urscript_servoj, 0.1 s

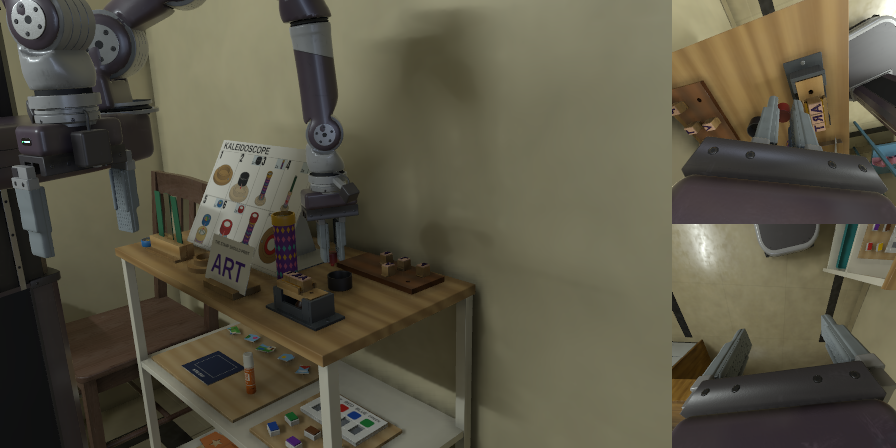R joints -23 14 30 114 0 23 24, 344 -65 290, 0 0 -100, 0 100 0, 94. L joints 39 51 24 100 -3 4 104, 330 410 119, 1 1 -100, -65 -76 -1, 18. Torso joints 881. Base. Camera 938 -407 459, -57 78 -27, 81 58 -5
servoj([-0.4095, 0.2361, 0.5223, 1.9859, -0.0010, 0.3983, 0.4105]) # right
rq_move(0) # right
servoj([0.6852, 0.8945, 0.4194, 1.7402, -0.0559, 0.0746, 1.8092]) # left
rq_move(206) # left
set_torso([0.881])
set_base([0.000, 0.000, 0.0000])

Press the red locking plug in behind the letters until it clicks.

servoj([0.6460, 0.8834, 0.4123, 1.8253, 0.0618, 0.0127, 2.0078]) # left
rq_move(255) # left
set_base([0.000, 0.000, -0.0004])
